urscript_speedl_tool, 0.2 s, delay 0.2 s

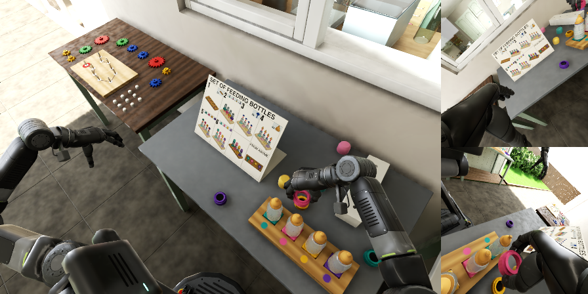R 180 774 347, 0 100 0, -94 0 35, 45, tips 16 10 124, 24 70 125, 6 70 125, -10 43 56, -22 42 51. L -462 681 491, 1 100 0, -72 0 -69, 96, tips 15 12 123, 21 -106 124, 4 -106 125, -13 -107 122, -28 -104 102. Base. Camera 974, -8 81 58, 100 10 0

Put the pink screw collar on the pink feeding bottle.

speedl(in_tool([0.107, 0.036, -0.014, 0.00, 0.03, -1.57]), a=5) # right
rq_move(175) # right
set_thumb([0.000, 0.000, 0.000]) # right
set_index([0.000, 0.000, 0.000]) # right
set_middle([0.000, 0.000, 0.000]) # right
set_ring([0.000, 0.000, 0.000]) # right
set_little([0.000, 0.000, 0.000]) # right
speedl(in_tool([0.000, 0.000, 0.000, 0.00, 0.00, 0.00]), a=5) # left
rq_move(0) # left
set_thumb([0.000, 0.000, 0.000]) # left
set_index([0.000, 0.000, 0.000]) # left
set_middle([0.000, 0.000, 0.000]) # left
set_ring([0.000, 0.000, 0.000]) # left
set_little([0.000, 0.000, 0.000]) # left
set_base([0.000, 0.000, 0.00])
